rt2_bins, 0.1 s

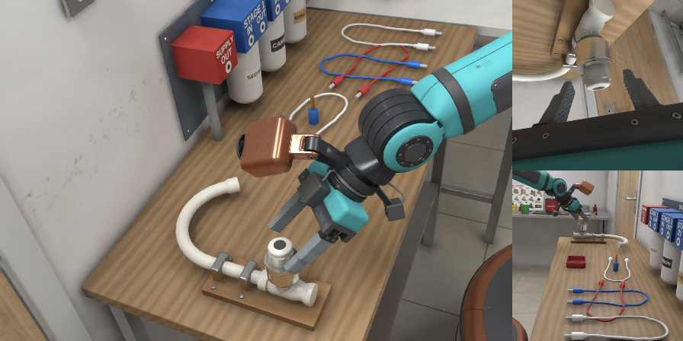R 445 473 129, 45 55 -70, -77 64 0, 70. Camera 104 885 755, 50 -55 -67, -80 -59 -11

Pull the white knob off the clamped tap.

0 128 128 127 128 128 128 93
